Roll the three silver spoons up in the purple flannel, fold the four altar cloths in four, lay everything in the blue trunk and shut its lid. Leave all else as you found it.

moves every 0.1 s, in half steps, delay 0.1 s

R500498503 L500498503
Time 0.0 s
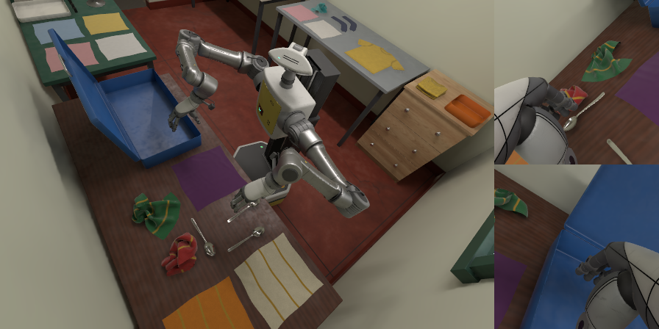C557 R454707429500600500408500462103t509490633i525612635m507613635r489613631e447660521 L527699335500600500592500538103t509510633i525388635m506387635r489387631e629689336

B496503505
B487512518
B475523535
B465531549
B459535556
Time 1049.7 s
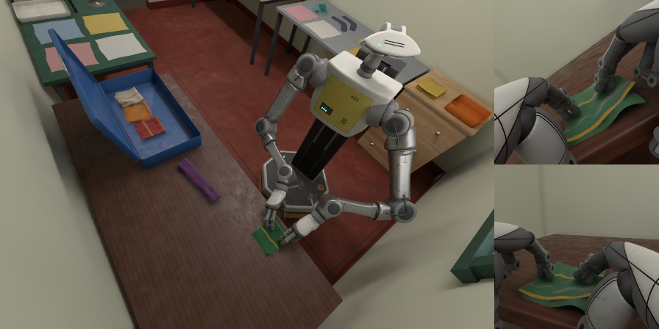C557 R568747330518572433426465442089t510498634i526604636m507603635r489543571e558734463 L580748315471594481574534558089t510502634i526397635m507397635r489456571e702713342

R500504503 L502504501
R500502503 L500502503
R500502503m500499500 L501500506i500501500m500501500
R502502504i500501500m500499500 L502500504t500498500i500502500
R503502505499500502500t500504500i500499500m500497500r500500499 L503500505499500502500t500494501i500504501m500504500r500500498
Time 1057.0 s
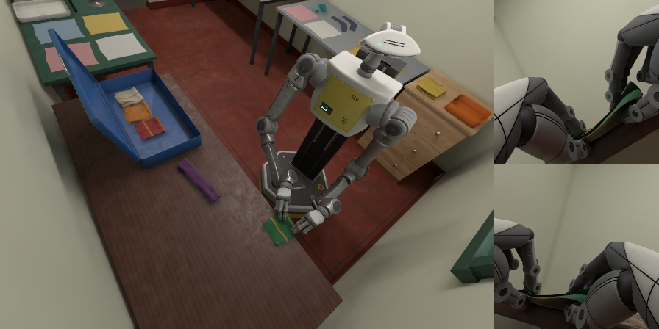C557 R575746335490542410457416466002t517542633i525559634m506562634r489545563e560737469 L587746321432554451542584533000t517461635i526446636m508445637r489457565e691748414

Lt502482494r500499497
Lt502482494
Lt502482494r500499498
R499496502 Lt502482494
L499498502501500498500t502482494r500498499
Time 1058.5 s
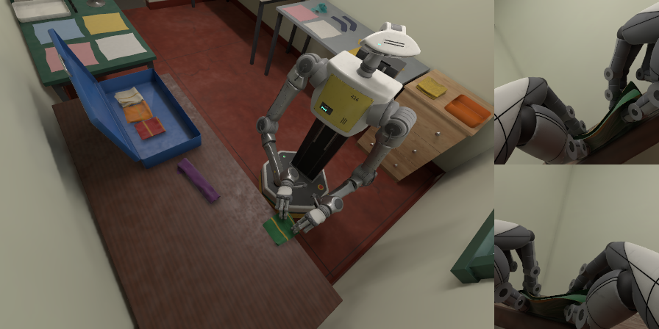C557 R575741335491544411455418464002t517542633i525559634m506562634r489545563e561738470 L586742321434558452546581536000t517460635i526446636m508446636r489453560e700746402

R494480501502502497500 L493480499502500497500t502482494
R492478501504500495500 L490478500502500497500t502482494
R490476500504500495500 L487474500504500495500t502482494
R487474500504500495500 L488472499504500495500t502482494
R487472497504500495500 L487470497504500495500t502482494e514474424
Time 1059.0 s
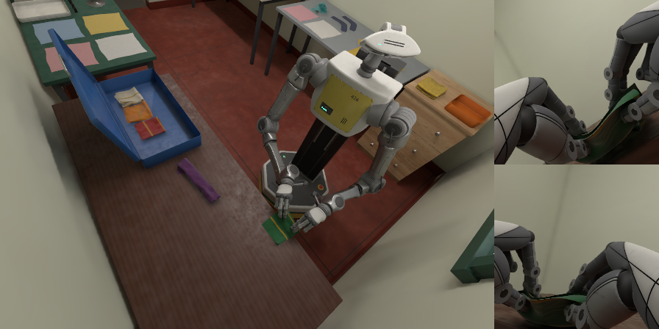C557 R572736334493547412452421462002t517542633i525559634m506562634r489545563e562739471 L584736320437562454549578538000t517460635i526446636m508446636r489453560e705742388

R484472498502500494500 L484472498505500494500t502482494
R482472496502502494500 L484472498505500494500t502482494
R484472498505502494500 L482472496505500494500t502482494
R484472498505500494500 L482472496505500494500t502482494
R482472496505500494500 L484474495503500492500t502482494
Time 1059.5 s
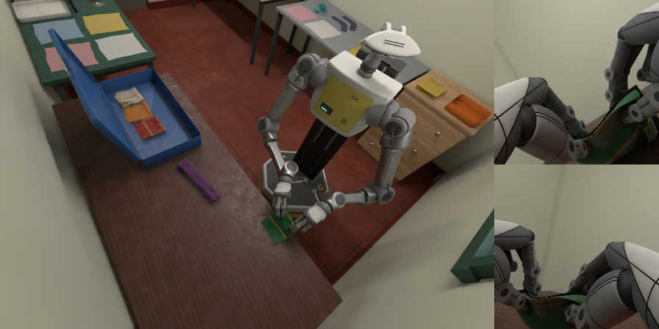C557 R568729333495551414447426459002t517542633i525559634m506562634r489546563e562738469 L580730318440567457553574542000t517460635i526446636m508446636r489453560e705735371

R481476492505500494500 L482476494503500492500t502482494
R479476491505500494500 L479476491506500492500t502482494
R477476490505500494500 L476474489506500492500t502482494
R476476489506500492500 L473474489506500492500t502482494
R473474489506502492500 L474474487506500492500t502482494
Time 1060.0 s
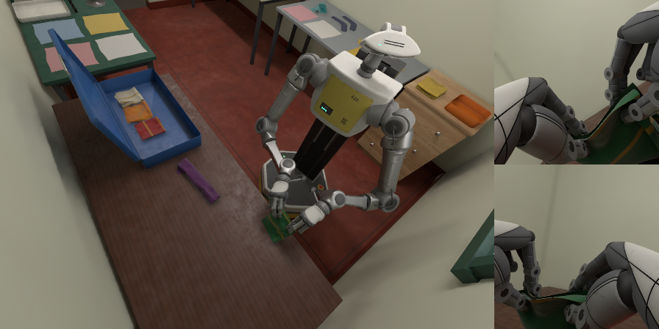C557 R563724330499556417443432455002t517542633i525559634m506562634r489546563e558735466 L574724315445574460558568546000t517460635i526446636m508446636r489453560e700729358

R473474489506502492500 L474474487506500492500t502482494
R475472490506500492500 L476472489506500492500t502482494e470466451
R476472491505500494500 L476470489505500494500t502482494e470466454
R479468491504500495500 L476468491505500494500t502482494
R481466492504500495500 L479466494504500495500t502482494
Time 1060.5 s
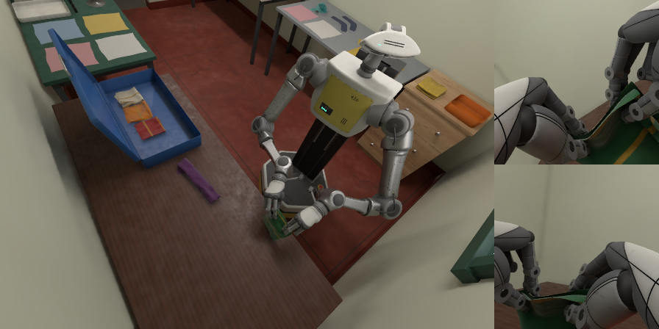C557 R556717327503560420439438452002t517542633i525559634m506562634r489546563e551730461 L568718312450579465562561549000t517460635i526446636m508446636r489453560e693721346

R482464494504500495500 L481464495504500495500t502482494
R481464495504502495500e472472481 L482462494502500494500t502482494
R481460495504500495500 L482460494502500494500t502482494
R482458494504500495500 L482458494504500495500t502482494
R484456495504500495500 L484456495504500495500t502482494
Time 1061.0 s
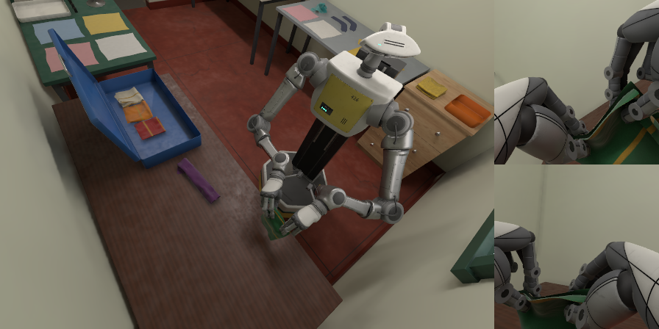C557 R552708324506562422436442449002t517542633i525559634m506562634r489546563e544724456 L563709310454582467565557551000t517460635i526446636m508446636r489453560e686713339

R485454496502500497500 L484452495502500497500t502482494
R484450498502500497500 L484450498502500497500t502482494
R484450498502500497500e473466479 L484450498502500497500t502482494
R485448496502500497500e472464478 L485448496502500497500t502482494e474460472
R487448497e476466479 L487448497502500497500t502482494
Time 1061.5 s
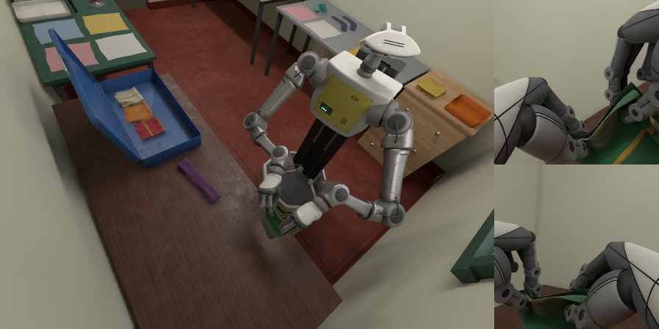C557 R548696323508564424434446448002t517542633i525559634m506562634r489546563e538716451 L559697308456584469566553552000t517460635i526446636m508446636r489453560e678704332

R492464501501500498500 L491462498t502482495
R498482503 Lt502482495
Lt502482494
Lt502482494
Lt502482494
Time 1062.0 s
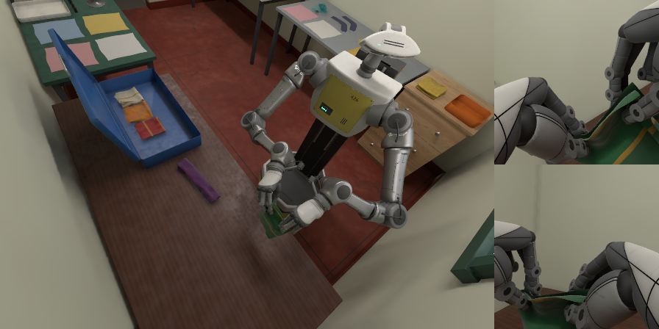C557 R547692322508565424434447447002t517542633i525559634m506562634r489546563e536713450 L558692307457585470567552553000t517460636i526446636m508446637r489453560e676701330

Lt502482494
Lt502482494
Lt502482494
Lt502482494
Lt502482494
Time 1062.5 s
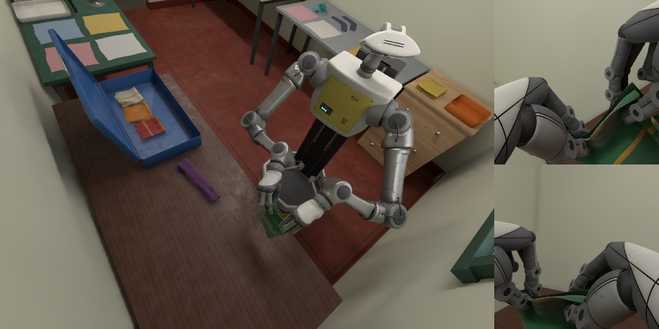C557 R547692322508565424434447447002t517542633i525559634m506562634r489546563e536713450 L558692307457585470567553553000t517460636i526446636m508446637r489453560e676701330

Lt502482494
Lt502482494
Lt502482494
Lt502482494
Lt502482494
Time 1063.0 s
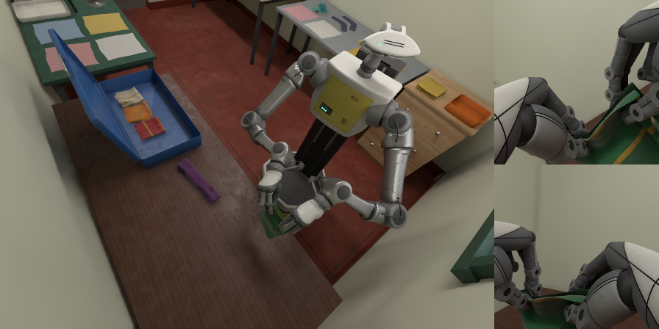C557 R547692322508565424434447447002t517542633i525559634m506562634r489546563e536713450 L558692307457585470567553553000t517460636i526446636m508446637r489453560e676701330

Lt502482494
Lt502482494
Lt502482494
Lt502482494 B500497500
Lt502482494 B501491499
Lt502482494 B502482497
Lt502482494 B503473496
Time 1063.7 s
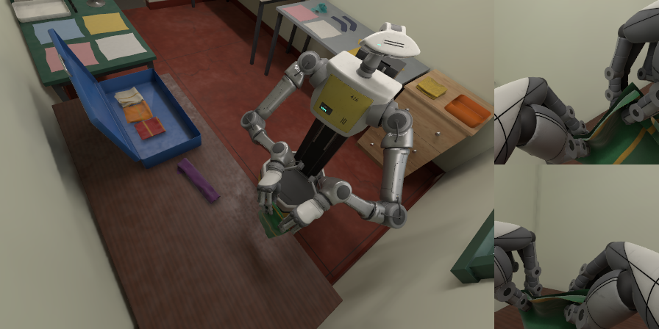C557 R545692324508565424434447447002t517542633i525559634m506562634r489546563e533713452 L556692309457585470567553553000t517460636i526446636m508446637r489453560e673701332

Lt502482494 B504465495
Lt502482494 B505459493
Lt502482494 B505452492
Lt502482494 B506446492
Lt502482494 B507440491
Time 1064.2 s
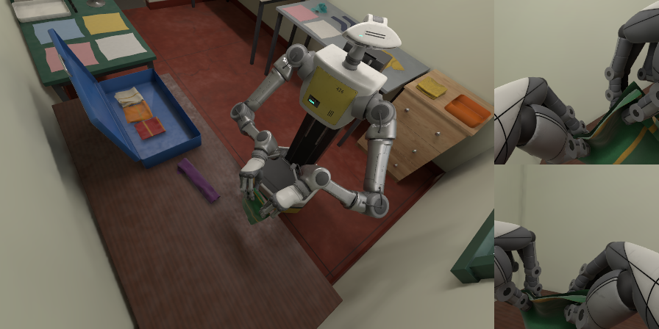C557 R525692339506565424432447449002t517542633i525559634m506562634r489546563e515713469 L536692324456585471568552551000t517460636i526446636m508446637r489453560e652701346

Lt502482494 B507436490
R498498503 L499498504t502482494 B507432489
Lt502482494 B507429489
Lt502482494 B508427488
Lt502482494 B508426488
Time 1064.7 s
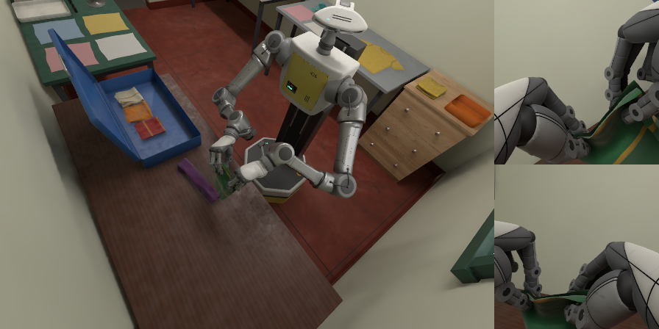C557 R492692366503565424431447452002t517542633i525559634m506562634r489546563e487713497 L503692351455585473570553549000t517460636i526446636m508446637r489453560e619701368

Lt502482494 B508426488
Lt502482494 B507427489
Lt502482494 B507430489
Lt502482494 B507433490
Lt502482494 B507437490
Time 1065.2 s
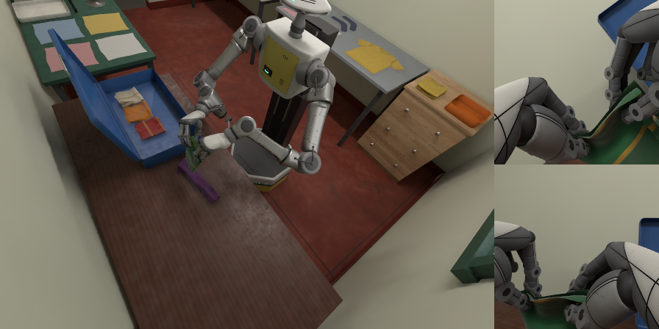C557 R458692397500565424429447455002t517542633i525559634m506562634r489546563e459713527 L468692381454585474572553546000t517460636i526446636m508446637r489453560e586701393

Lt502482494 B507441491
Lt502482494 B506447491
Lt502482494 B505453493
Lt502482494 B504460494
Lt502482494 B504467495
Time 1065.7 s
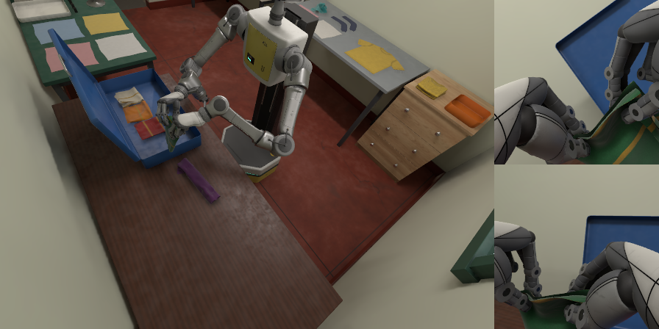C557 R434692421498564424427447457002t517542633i525559634m506562634r489546563e439713549 L443692404453585476573552543000t517460636i526446636m508446637r489453560e562701412

Lt502482494 B503476496
Lt502482494 B502484497
Lt502482494 B501492499
Lt502482494
Lt502482494
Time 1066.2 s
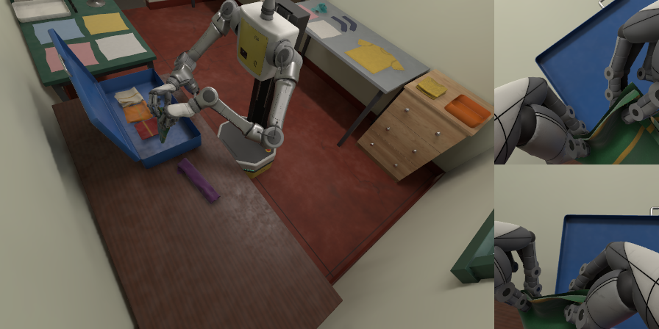C557 R426692429497564424427447458002t517542633i525559634m506562634r489546563e434713556 L435692412453585476574552543000t517460636i526446636m508446637r489453560e556701417

Lt502482494
Lt502482494
Lt502482494
Lt502482494
Lt502482494
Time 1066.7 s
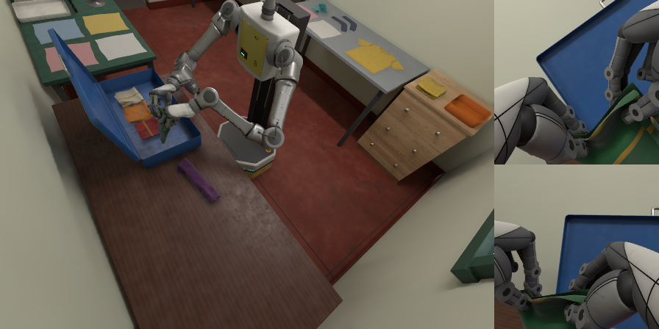C557 R426692428497565424427447458002t517542633i525559634m506562634r489546563e434713556 L435692412453585476574552543000t517460636i526446636m508446637r489453560e556701417

Lt502482494
Lt502482494
Lt502482494
Lt502482494
Lt502482494
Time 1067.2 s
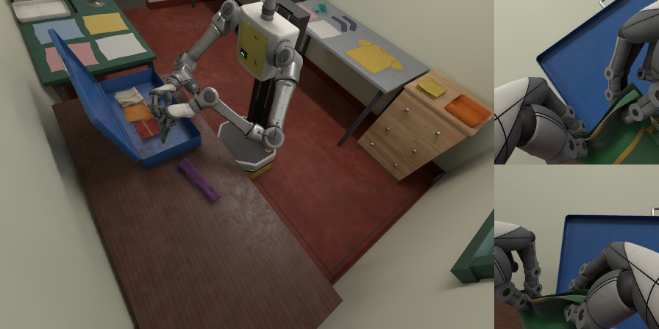C557 R426692428497565424427447458002t517542633i525559634m506562634r489546563e434713556 L435692412453585476574553543000t517460636i526446636m508446637r489453560e556701417

Lt502482494
Lt502482494
Lt502482494
Lt502482494
Lt502482494
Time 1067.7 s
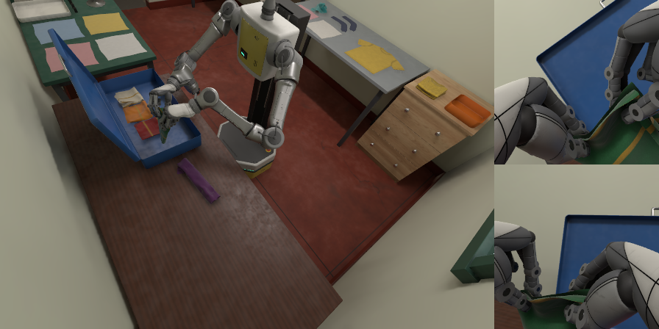C557 R426692428497565424427447458002t517542633i525559634m506562634r489546563e434713556 L435692412453585476574553543000t517460636i526446636m508446637r489453560e556701417

R486498502502494497500 L489498504501494498500t502482494
R466498501505488494500 L474498507501488496500t502482494
R453498501505486494500t500502500 L465500508502484494500t502482494
R453502501505486494500t500503499i500499500m500499500r500500499 L465500508501484496500t502482494
R458500498507486495500t500504499i500498500m500498500 L471500505501484496500t502482494
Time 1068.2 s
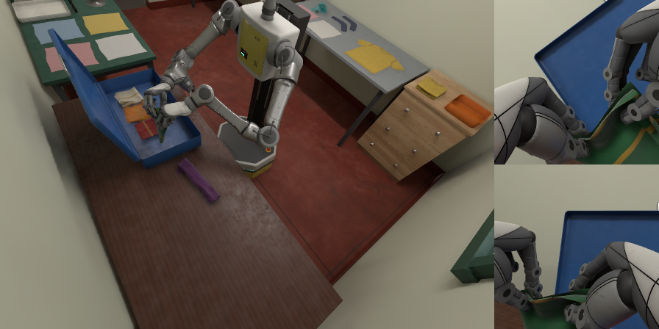C557 R419692428506567426429451450001t517543633i525559634m506562634r489546563e427707559 L430693413458587474571550550000t517460636i526446636m508446637r489453560e545701420

R465500496507486495500t500505498i500497499m500497499r500501498 L476500501501484496500t502482494
R472500491507488495500t500507498i499496499m500497499 L478500498501486496500t502482494
R476504489505490494500t500507498i499496499m500497499 L482502496501488496500t502482494
R478504485504490495500t500507498 L486504492502490497500t502482494
R479506488505490497500t500506498r499500499 L486506492502490497500t502482494
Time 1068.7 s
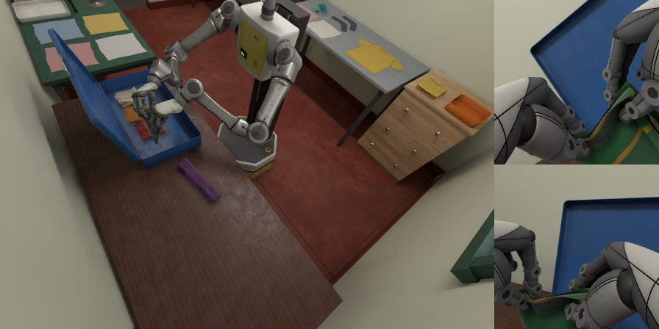C557 R412694425517570431432458440000t518544633i525559635m506560634r489546561e420698559 L424694412464589470566546559000t517460636i526446636m508446637r489453560e536700423

R480508487504492498500t500507498i499495499m500497499e482462491 L487508490502490497500t502482494
R483510486502492497500t500508497i499495498e485466490 L486510492501490498500t502482494
R483514486504492495500t500507498e489468489 L487512490500490497500t502482494
R483514486505492497500t500509497i500494498m500496498e491470485 L487514490501490496500t502482494
R483514486504492498500t500507498i500495499m500497499 L489516491502490497500t502482494
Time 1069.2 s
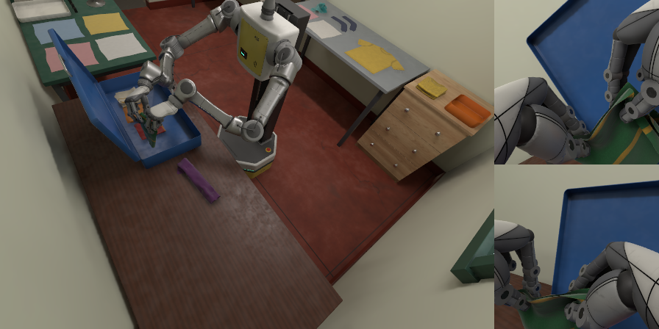C557 R407697421525572435436462433000t518544633i525559635m507560634r488546560e417689557 L420697408470590469562543565000t517460636i526446636m508446637r489453560e530700425

R484516488504492498500t500509497i499494498m500496498 L489518491501492498500t502482494
R487518487504494498500t500508498 L490518490501494498500t502482494
R489520489504494498500t500509497 L493520489501494498500t502482494
R490522487501494498500t500508497 L493522489501494498500t502482494
R490522487501494498500t500509497 L493524489501494498500t502482494
